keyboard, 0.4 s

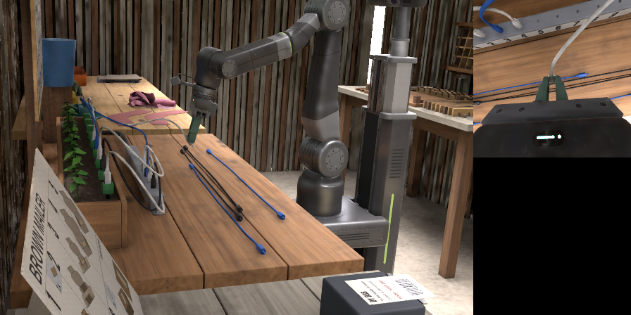R -113 353 1582, -23 97 -4, -19 0 98, 12. Base. Camera 1275, 1 25 97, 100 -5 0

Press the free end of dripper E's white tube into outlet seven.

> a59 f5 w48 k6 q16 j16 x11
